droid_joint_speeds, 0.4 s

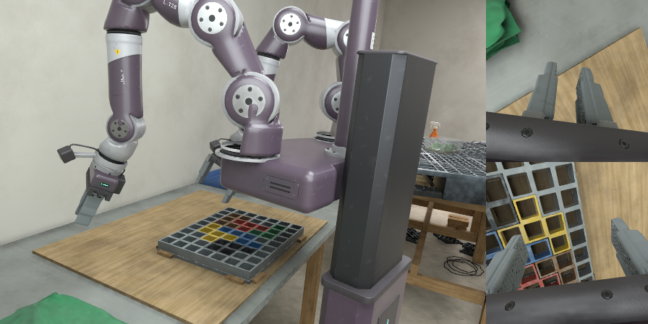R joints -35 -3 72 100 0 -14 114, 333 0 182, 34 24 -91, 91 15 38, 94. L joints 34 29 28 125 1 -27 -149, 349 384 184, 35 24 -91, 87 -44 22, 25. Torso joints 819. Base. Camera -408 768 496, 62 -75 -21, -76 -65 8

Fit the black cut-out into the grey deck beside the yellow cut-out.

done
